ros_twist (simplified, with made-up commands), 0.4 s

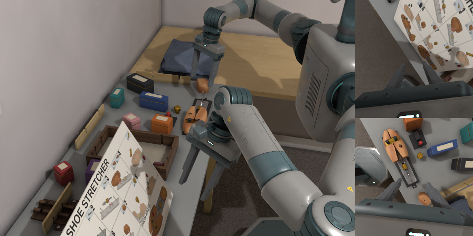R 419 -391 131, 14 1 -99, 67 -74 9, 86. L 502 312 192, 30 5 -95, 75 -63 20, 60. Base. Camera 587 1065 905, -4 -83 -55, -100 4 2

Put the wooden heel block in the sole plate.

right_twist: {linear: {x: -0.030, y: -0.182, z: -0.031}, angular: {x: 0.06, y: 0.23, z: -0.92}}
right_gripper: {position: 0.086}
left_twist: {linear: {x: 0.000, y: 0.000, z: 0.000}, angular: {x: 0.00, y: 0.00, z: 0.00}}
left_gripper: {position: 0.060}
cmd_vel: {linear: {x: 0.000, y: 0.000}, angular: {z: 0.000}}
